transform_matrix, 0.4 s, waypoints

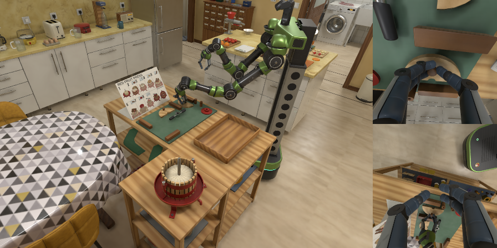R 595 -13 1006, 9 1 -100, -98 17 -8, 18, tips 0 -18 145, 12 17 146, -12 17 146. L 718 270 810, -9 -18 -98, 89 -46 0, 5, tips 0 10 144, 12 -6 144, -12 -18 146. Base. Camera 336 1901 1844, 16 -78 -60, -97 -22 2
right matrix: -0.171 -0.982 0.086 0.595 -0.985 0.172 0.007 -0.013 -0.022 -0.084 -0.996 1.006; gripper: 0.018; thumb: 0.000 -0.018 0.145; index: 0.012 0.017 0.146; middle: -0.012 0.017 0.146
left matrix: 0.455 0.886 -0.095 0.718 0.866 -0.464 -0.184 0.270 -0.207 0.001 -0.978 0.810; gripper: 0.005; thumb: 0.000 0.010 0.144; index: 0.012 -0.006 0.144; middle: -0.012 -0.018 0.146
base: 0.000 0.000 0.000

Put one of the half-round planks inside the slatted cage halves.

right matrix: -0.234 -0.938 0.256 0.594 -0.963 0.260 0.075 -0.016 -0.137 -0.229 -0.964 1.004; thumb: 0.000 -0.017 0.145; middle: -0.012 0.018 0.146
left matrix: 0.501 0.865 0.039 0.733 0.855 -0.488 -0.176 0.270 -0.133 0.122 -0.984 0.851; gripper: 0.000; thumb: 0.000 -0.008 0.135; index: 0.012 -0.001 0.143; middle: -0.012 0.002 0.139
